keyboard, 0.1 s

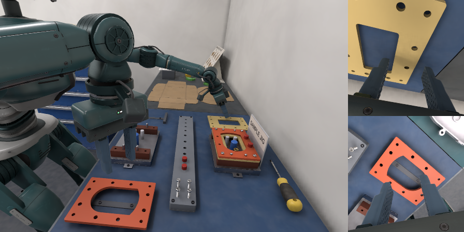R -94 225 274, 0 100 0, -66 0 -75, 40. L 270 366 822, 47 88 -2, 4 0 100, 49. Base. Camera 1202, 2 43 90, 100 -4 0

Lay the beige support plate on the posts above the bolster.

L> f3
